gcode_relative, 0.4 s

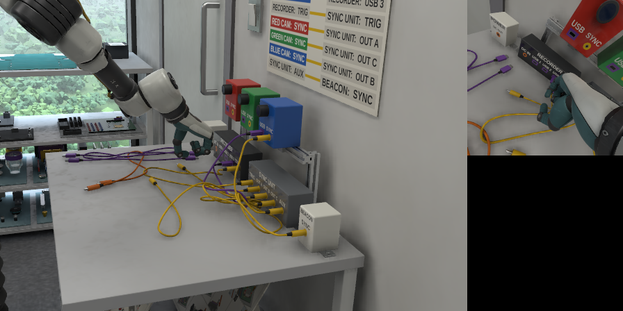R 306 -613 52, 7 13 -99, 78 -63 -3, 6, tips 18 32 106, 18 63 108, 7 44 74, -10 40 66, -21 39 59. Base. Camera -856 -1208 494, 88 36 -31, 39 -92 3

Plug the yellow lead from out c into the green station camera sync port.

G91 G1 X23.1 Y24.3 Z-8.7 A1.4 B1.0 C3.7 S6.3
